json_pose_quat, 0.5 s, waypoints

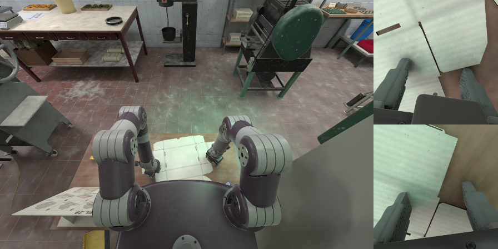R 359 -169 18, 8 1 -100, -76 -65 -6, 70. L 286 201 15, 7 1 -100, -94 34 -7, 70. Base. Head 0 54. Camera 16 0 911, 58 0 -81, 0 -100 0
{"right": {"position": [0.359, -0.169, 0.018], "rotation": [0.018, -0.907, 0.419, -0.033], "gripper": 0.070}, "left": {"position": [0.286, 0.201, 0.015], "rotation": [0.033, -0.576, 0.817, -0.017], "gripper": 0.070}, "base": [0.000, 0.000, 0.000], "head": [0.001, 0.949]}

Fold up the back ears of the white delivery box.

{"right": {"position": [0.357, -0.158, 0.014], "rotation": [0.018, -0.907, 0.419, -0.034]}, "left": {"position": [0.288, 0.192, 0.009], "rotation": [0.032, -0.577, 0.816, -0.024]}, "head": [-0.002, 0.949]}
